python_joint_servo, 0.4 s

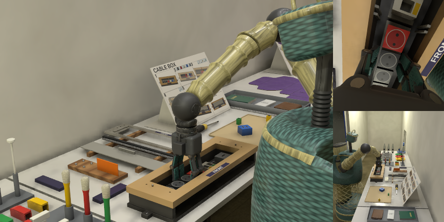R joints 130 17 70 127 120 64 -9, 445 98 45, 0 -1 -100, -96 -27 0, 56. Torso joints 366. Base. Camera -620 964 698, 77 -57 -30, -60 -80 -2
arm.servo_j([2.277, 0.293, 1.222, 2.224, 2.091, 1.117, -0.165])
arm.gripper.move(0.056)
torso.move(0.366)
base.move(0.000, 0.000, 0.000)

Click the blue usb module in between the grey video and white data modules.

arm.servo_j([2.310, 0.330, 1.270, 2.198, 2.160, 1.186, -0.220])
